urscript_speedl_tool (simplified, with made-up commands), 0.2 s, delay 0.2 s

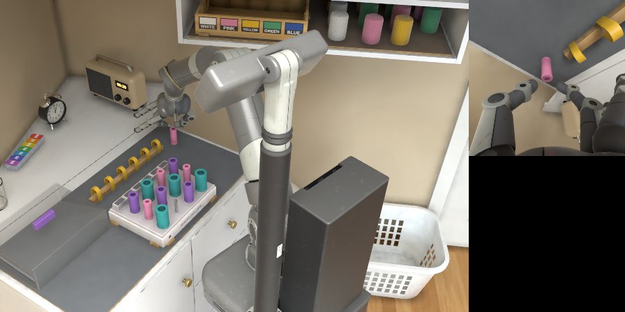R -205 1085 1546, -11 91 39, -99 -5 -15, 34, tips 0 -30 175, 30 125 157, 0 28 178, -30 124 157. Base. Camera 1986, 1 62 78, 100 -1 0

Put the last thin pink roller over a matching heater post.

speedl(in_tool([0.028, 0.001, 0.057, 0.00, 0.00, 0.00]), a=5)
rq_move(217)
set_thumb([0.000, 0.007, -0.004])
set_index([0.000, 0.000, 0.000])
set_middle([0.000, 0.000, 0.000])
set_ring([0.000, 0.000, 0.000])
set_base([0.000, 0.000, 0.00])
